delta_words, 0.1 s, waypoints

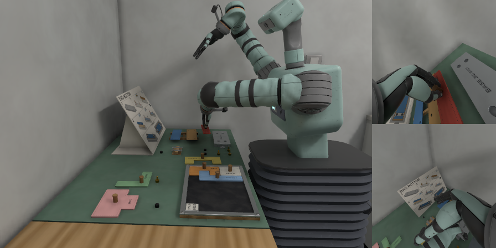R 59 -17 1122, -54 69 -47, -34 34 88, 81, tips 13 -10 103, 18 89 104, 3 90 105. L 101 348 1300, -2 98 18, 14 18 -97, 7, tips 12 -30 104, 20 -48 105, 5 -50 104. Base. Camera 433, 0 25 97, 100 0 0

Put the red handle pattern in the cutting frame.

R near 9 tipaway 0 L up 3 near 6 tipaway 1 close 7t502491497i499506498m500503498 B501562499
